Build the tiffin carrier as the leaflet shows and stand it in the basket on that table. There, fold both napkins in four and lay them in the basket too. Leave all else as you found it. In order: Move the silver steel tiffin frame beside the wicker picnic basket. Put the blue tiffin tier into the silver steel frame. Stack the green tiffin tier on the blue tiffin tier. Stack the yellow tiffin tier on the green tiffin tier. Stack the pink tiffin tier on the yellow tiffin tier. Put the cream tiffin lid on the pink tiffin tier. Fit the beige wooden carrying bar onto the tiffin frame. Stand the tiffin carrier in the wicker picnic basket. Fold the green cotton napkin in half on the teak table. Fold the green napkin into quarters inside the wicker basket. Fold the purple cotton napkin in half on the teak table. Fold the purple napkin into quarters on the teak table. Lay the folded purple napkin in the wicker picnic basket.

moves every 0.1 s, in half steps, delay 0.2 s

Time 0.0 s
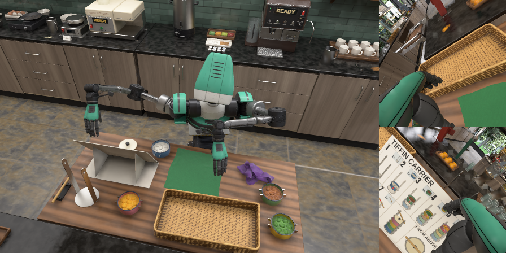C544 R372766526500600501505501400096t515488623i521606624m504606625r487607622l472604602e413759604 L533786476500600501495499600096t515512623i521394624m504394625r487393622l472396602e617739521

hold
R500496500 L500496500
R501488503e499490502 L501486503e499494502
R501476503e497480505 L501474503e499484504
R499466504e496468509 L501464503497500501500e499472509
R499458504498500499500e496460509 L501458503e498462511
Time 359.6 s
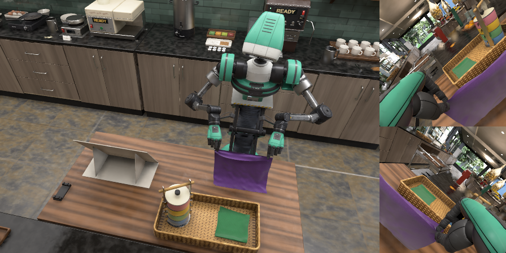C544 R540783502500596473502473404000t514532624i518545624m506545562r490543556l478542551e506780609 L606782490490596476536526589000t514461625i516447626m506455563r490457556l478458551e697763556

R511558556510498500500 L509558557508500498500
R509556554510500500500 L511558556507500497500
R509556554509500501500 L509556554508502496500e521510522
R507548546506500502500 L507548546507502497500
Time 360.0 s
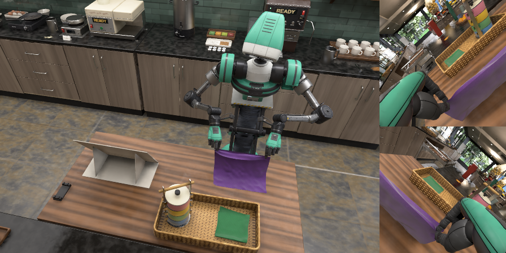C544 R542795514501598479502479402000t514532624i518545624m506545562r490543556l478542551e505782620 L608795502492598480537521591000t514461625i516447626m506455563r490457556l478458551e702767562

R505536535504500501500 L506534533506500499500
R502518518504500501500e493494514 L505520518
hold
R500500500 L500500500
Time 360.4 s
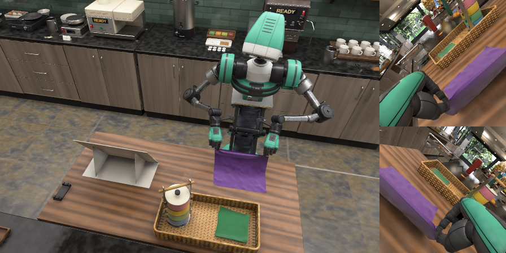C544 R543803522500598482502482402000t514532624i518545624m506545562r490543556l478542551e503782627 L610802509493598484537518591000t514461625i516447626m506455563r490457556l478458551e705769565

hold
hold
hold
hold
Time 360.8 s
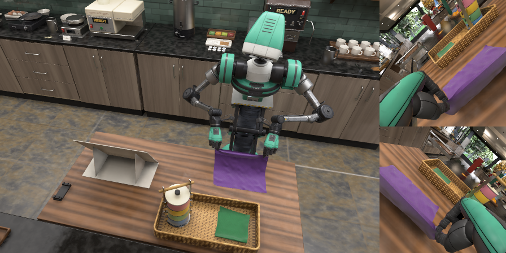C544 R543803522500599483502483402000t514532624i518545624m506545562r490543556l478542551e503782627 L610802509493598484537517591000t514461625i516447626m506455563r490457556l478458551e704769565

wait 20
R496508481494498498500 L500508483494500501500
R494518459488498499500 L496520463488498504500
R489526442483496500500 L494530448484496506500
R486530435481496499500 L493534439480496508500
R487536433479498498500 L492538437480498508500
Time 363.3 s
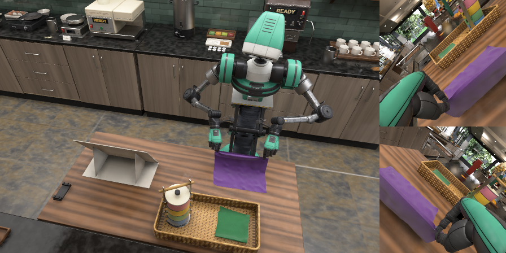C544 R543805516500597478503478403000t514532624i518545624m506545562r490543556l478542551e505784625 L609805504491597479536523590000t514461625i516447626m506455563r490457556l478458551e703771565

R487538433478498500500 L492540437481498506500
R487540433480498501500 L493540435481498506500e476518496
R487542433481500499500 L494540438482500505500
R488542439481500499500 L493538442484500506500
